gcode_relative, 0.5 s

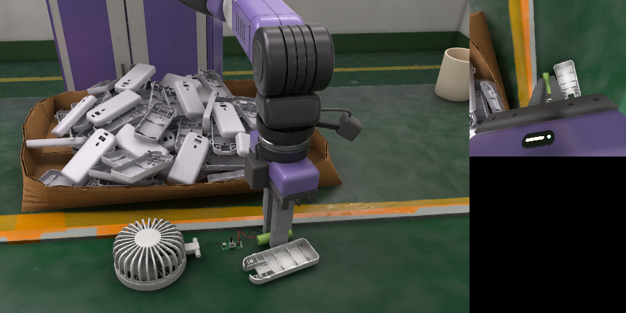R 548 514 13, 0 0 -100, 87 50 0, 13. Camera 1018 536 471, -81 -14 -57, -18 98 2

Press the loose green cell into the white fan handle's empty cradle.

G91 G1 X-1.9 Y-1.5 Z3.2 A0.1 B-0.5 C0.0 S16.4
